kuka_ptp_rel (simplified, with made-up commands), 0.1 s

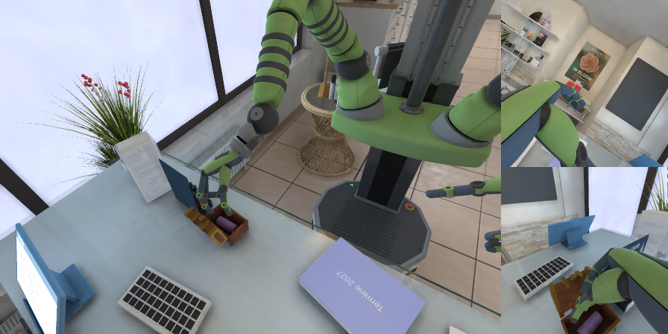R joints -1 35 -3 97 75 -29 -31, 804 -294 1043, 49 25 -84, 55 -83 7, 17, tips 16 17 147, 15 64 144, 6 35 80. L joints -19 22 -22 132 -18 -62 61, 671 145 1182, 64 -73 -24, -76 -55 -36, 118, tips 15 27 141, 23 -110 144, 6 -110 144. Torso joints 512. Camera 1057 37 1554, -56 -47 -68, -57 81 -9

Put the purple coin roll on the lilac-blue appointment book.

R: PTP_REL {A1 -0.41, A2 0.21, A3 -0.43, A4 -0.42, A5 1.25, A6 0.01, A7 -4.98}
R: GRIP(15.0)
